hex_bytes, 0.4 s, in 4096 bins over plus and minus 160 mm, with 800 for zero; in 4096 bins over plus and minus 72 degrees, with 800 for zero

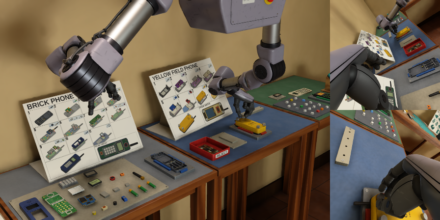R 340 708 1739, 0 100 0, 98 0 20, 12, tips 14 32 124, 22 61 125, 5 57 125, -12 43 56, -28 40 51. L -223 478 1300, 14 99 11, -64 17 -75, 96, tips 15 12 123, 26 -105 124, 5 -106 125, -16 -106 122, -40 -102 103. Base. Camera 767, -1 36 93, 100 3 0

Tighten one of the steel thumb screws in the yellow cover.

7FD7F47FA8067F7289D2180080080080480C8008008307FF7FF7EC83B8097E184D800800800800800800000800800800800800800800800800800800800800800800800800800
